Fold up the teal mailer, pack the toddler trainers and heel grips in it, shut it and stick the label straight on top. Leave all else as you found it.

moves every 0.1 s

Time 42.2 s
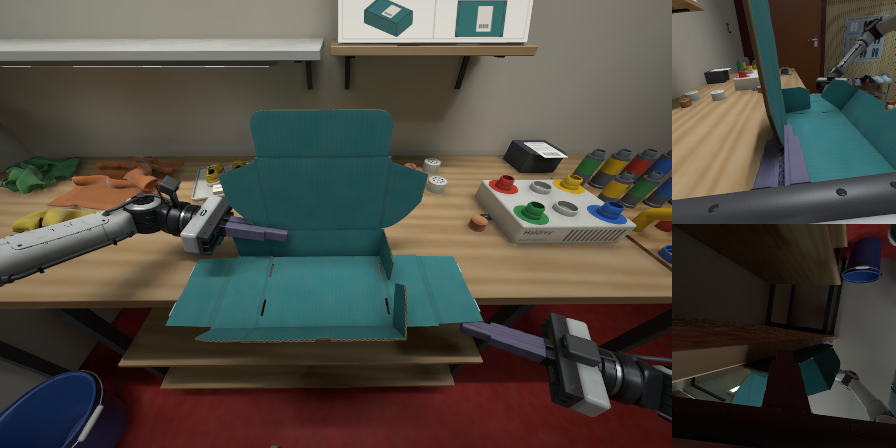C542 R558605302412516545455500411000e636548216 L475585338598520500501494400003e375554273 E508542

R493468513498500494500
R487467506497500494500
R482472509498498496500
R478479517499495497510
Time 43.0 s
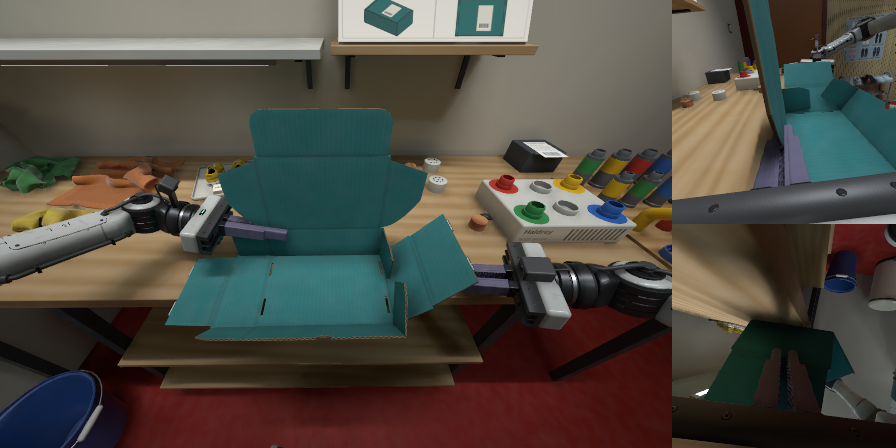C542 R542588315407526527474507404010e634548232 L475584338598520501502494400003e374554273 E508542

R474500492512483499540
R480499474511487501540
R484500465509489502540
R486501465509489502540
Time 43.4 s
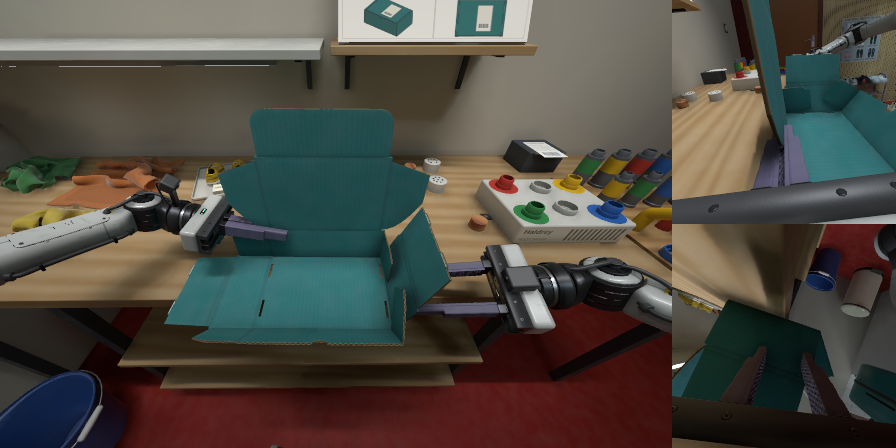C542 R531588305403522508498525403050e633551237 L475584338598520498499494400003e375554274 E508542

R489496467511489503540
R492489471513490504540
R491479480515491506540
R488473490516490508540
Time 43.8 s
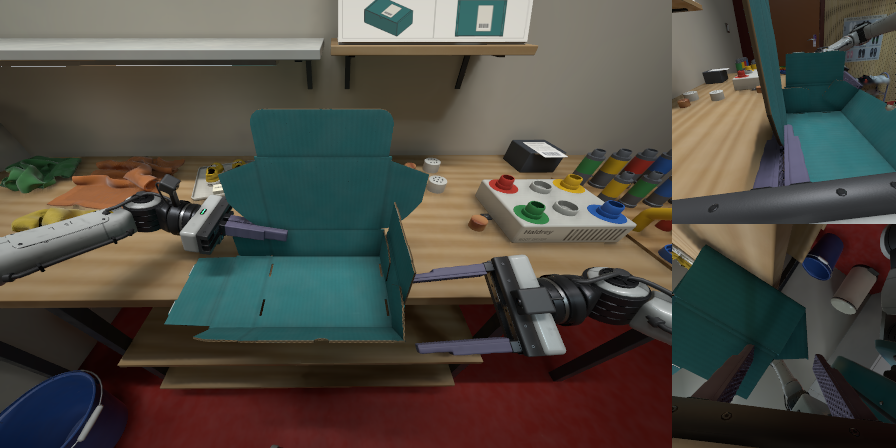C542 R528583294401516499508542409085e633552234 L475584338598520499500494400003e375554274 E508542

R483479502515490508535e492507523
R482489514512490508500
R486496525
R490501532500498500500
